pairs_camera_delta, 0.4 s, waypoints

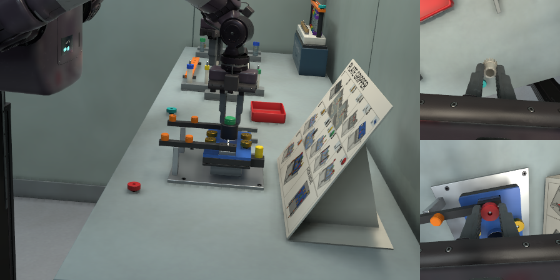R 49 -51 1504, -6 95 31, 99 11 -13, 26. L 14 -220 1749, -7 95 31, -48 25 -84, 17. Base. Camera 525, 6 -95 -32

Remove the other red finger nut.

R: position x=-1 y=+0 z=+1 rotation rx=+3.2 ry=-48.6 rz=-15.9 grip=-25 | L: position x=+0 y=+0 z=+0 grip=-17 | base forward=+0 left=+0 turn_left=+0.0
